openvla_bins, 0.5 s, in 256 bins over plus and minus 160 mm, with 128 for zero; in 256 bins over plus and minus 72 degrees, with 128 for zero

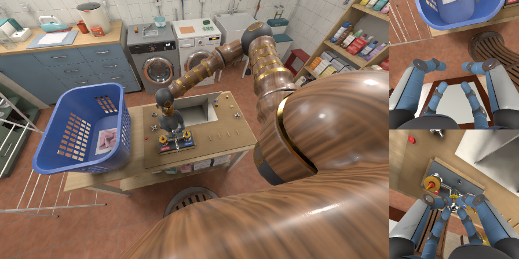R -130 10 805, 0 52 85, 100 3 -2, 24, tips 0 -20 178, 20 0 178, 0 23 179, -24 0 178. L -587 171 309, 0 52 85, 67 -63 39, 60, tips 0 40 178, 40 0 178, 0 -40 179, -40 0 178. Base. Head -28 58. Camera 1660, 0 -52 -85

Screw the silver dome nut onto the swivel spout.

127 132 136 128 128 128 12 128 129 128 128 128 129 128 128 128 128 128 128 128 128 128 128 128 128 78 128 128 128 128 128 128 128 128 128 128 128 128 128 128 128 128 128
